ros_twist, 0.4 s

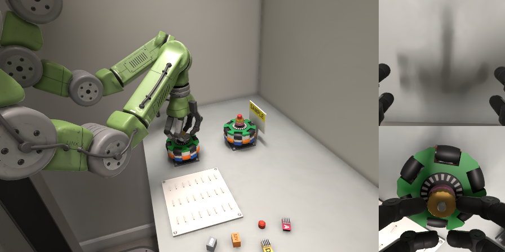R 394 99 86, 0 0 -100, 78 63 0, 28, tips 19 -22 131, 18 22 131, -18 12 127, -18 -11 127. L 397 337 75, 0 0 -100, -100 0 0, 113, tips 18 65 147, 18 -65 147, -18 -65 147, -18 65 146. Base. Camera 293 -544 513, 15 85 -51, 97 -24 -10

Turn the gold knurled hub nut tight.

right_twist: {linear: {x: 0.015, y: 0.035, z: -0.001}, angular: {x: 0.00, y: 0.00, z: 2.12}}
right_gripper: {position: 0.032}
right_thumb: {thumb_x: 0.000, thumb_y: 0.001, thumb_z: 0.004}
right_index: {index_x: 0.000, index_y: 0.002, index_z: 0.001}
right_middle: {middle_x: 0.000, middle_y: 0.024, middle_z: 0.008}
right_ring: {ring_x: 0.000, ring_y: -0.027, ring_z: 0.010}
left_twist: {linear: {x: 0.000, y: 0.000, z: 0.000}, angular: {x: 0.00, y: 0.00, z: 0.00}}
left_gripper: {position: 0.114}
left_thumb: {thumb_x: 0.000, thumb_y: 0.000, thumb_z: 0.000}
left_index: {index_x: 0.000, index_y: 0.000, index_z: 0.000}
left_middle: {middle_x: 0.000, middle_y: 0.000, middle_z: 0.000}
left_ring: {ring_x: 0.000, ring_y: 0.000, ring_z: 0.000}
cmd_vel: {linear: {x: 0.000, y: 0.000}, angular: {z: 0.000}}
